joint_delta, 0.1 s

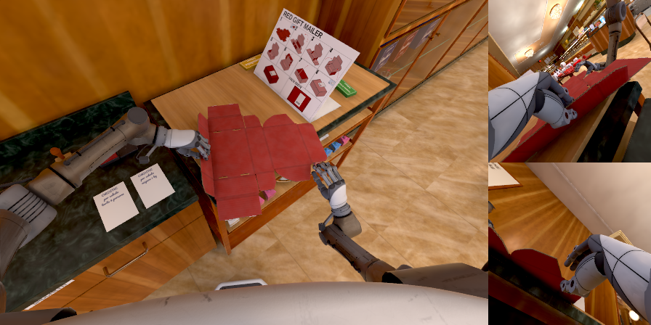R joints 2 21 -28 49 17 84 10, 525 -312 13, 92 40 0, 0 0 100, 30, tips 15 27 134, 25 74 136, 7 74 136, -11 74 131. L joints 37 38 -44 83 112 -57 -77, 600 91 60, 2 -45 -89, 6 89 -44, 0, tips 17 -42 133, 25 -56 135, 8 -54 135, -10 -53 131. Torso joints 914. Base. Head -6 56. Camera 125 -7 712, 55 -5 -83, -10 -100 0

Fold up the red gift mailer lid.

R536488492458505504505499t500499500i500501500 L500500500500499501501500t506460477i494524487m497513492r500506497 B500500500
